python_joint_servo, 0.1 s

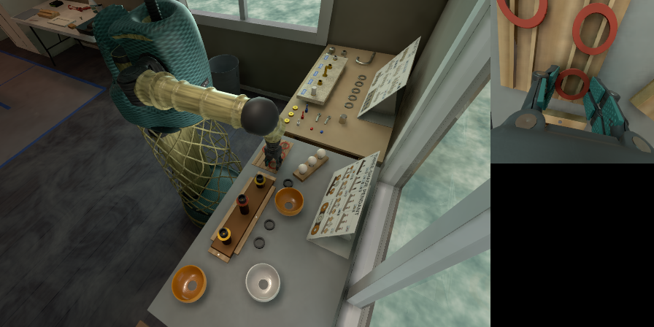R joints 96 7 35 112 -109 -38 26, 520 19 28, 1 0 -100, 100 -8 1, 54. Torso joints 830. Base. Camera 828 -752 1144, -33 51 -80, 90 43 -10
arm.servo_j([1.681, 0.114, 0.614, 1.949, -1.904, -0.665, 0.454])
arm.gripper.move(0.054)
torso.move(0.830)
base.move(0.000, 0.000, 0.000)

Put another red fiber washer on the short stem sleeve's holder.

arm.gripper.move(0.048)
